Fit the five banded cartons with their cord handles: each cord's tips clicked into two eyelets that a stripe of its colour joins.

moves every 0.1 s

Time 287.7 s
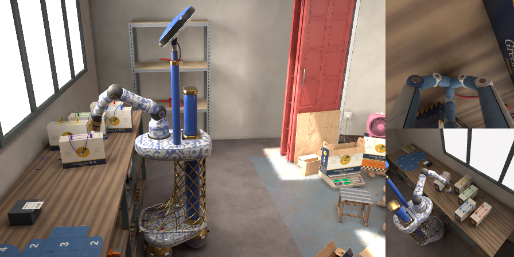C521 R327754810488599490421485441000t500494634i504504633m492505634e379637775

R531500521e504487511
R531500521e504488512
R532500521e503489512
R532499520e503489513
R532500520e502490514
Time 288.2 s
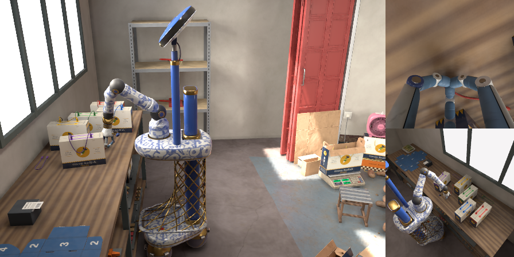C521 R344754821488599491421485441000t500494634i504504633m492505634e381630782

R532502520e501493515
R530503520e499495516
R527503518e497497515
R523504515e496499513
R516504511e497500509
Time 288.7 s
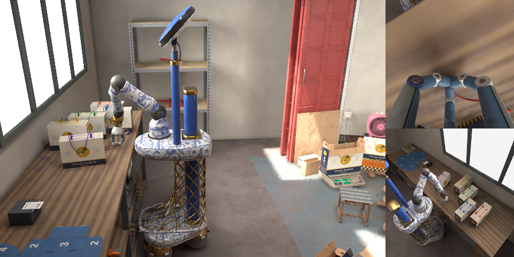C521 R360756831489599491421486441000t500494634i504504633m492505634e380627791

R510503507e498501505
R505501503e499500502
R502500500500500500500e499500500
hold
hold
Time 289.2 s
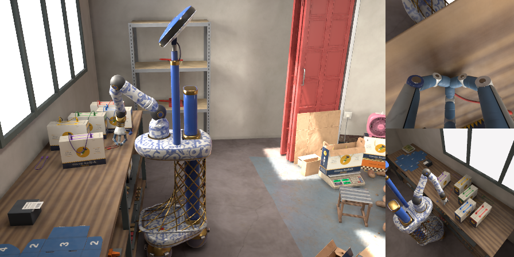C521 R363756832489599491421486441000t500494634i504504633m492505634e380628792

Rt500508495
Rt500503496i497496495m506496494
Rt500495498i505501498m498501497
Rt500489498i511504499m493504498
Rt500489499m492505499
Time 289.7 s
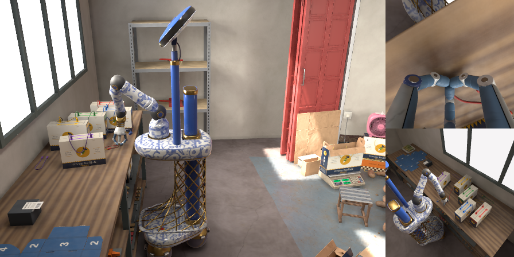C521 R363756832489599491421486441005t500489632i508505631m491505632e380628792

Ri508504501
Rt500497501m497502501
hold
hold
hold
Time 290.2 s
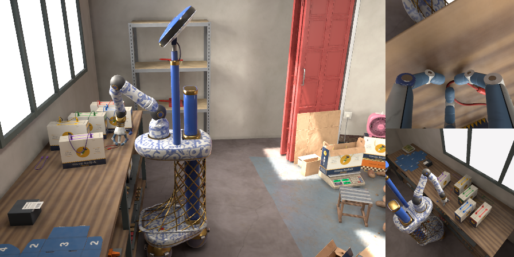C521 R363756832489599491421486441020t500482633i516509632m484509633e380628792

hold
R500498501
R500495501
R500489500
R500483499
